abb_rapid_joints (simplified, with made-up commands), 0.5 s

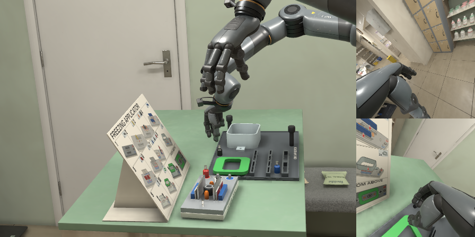R joints 87 60 -103 79 -111 80 -62, 611 -313 117, 1 -1 -100, 25 -97 1, 30, tips 16 24 123, 26 70 124, 6 70 125, -13 40 66. L joints 101 82 -72 83 -106 97 -117, 602 337 463, 0 0 -100, -71 -70 0, 96, tips 17 13 122, 29 -106 123, 6 -107 125, -18 -107 121. Torso joints 760. Camera 682 1517 748, 2 -96 -29, -100 0 -7
T_ROB_R: MoveAbsJ [87.3,59.6,-102.8,78.9,-110.5,80.5,-61.5], v10, fine, tool0;
T_ROB_R: g_MoveTo 29.6;
T_ROB_R: Set_thumb [16.4,23.9,123.2];
T_ROB_R: Set_index [25.6,70.1,124.5];
T_ROB_R: Set_middle [5.6,69.8,124.7];
T_ROB_R: Set_ring [-13.1,40.1,66.3];
T_ROB_L: MoveAbsJ [101.0,81.9,-71.8,83.0,-106.1,96.8,-117.2], v10, fine, tool0;
T_ROB_L: g_MoveTo 96.0;
T_ROB_L: Set_thumb [16.9,12.6,122.0];
T_ROB_L: Set_index [29.1,-106.0,123.5];
T_ROB_L: Set_middle [5.6,-106.9,124.6];
T_ROB_L: Set_ring [-18.0,-107.0,121.0];
Set_torso [759.5];

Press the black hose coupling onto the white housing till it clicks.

T_ROB_R: MoveAbsJ [83.0,68.2,-104.6,79.8,-112.8,72.5,-66.1], v200, fine, tool0;
T_ROB_R: g_MoveTo 29.3;
T_ROB_R: Set_thumb [16.5,23.7,123.2];
T_ROB_R: Set_index [25.7,69.5,124.4];
T_ROB_R: Set_middle [5.6,69.7,124.7];
T_ROB_R: Set_ring [-13.3,40.2,66.2];
T_ROB_L: MoveAbsJ [100.9,81.8,-71.8,82.9,-106.1,96.7,-117.2], v10, fine, tool0;
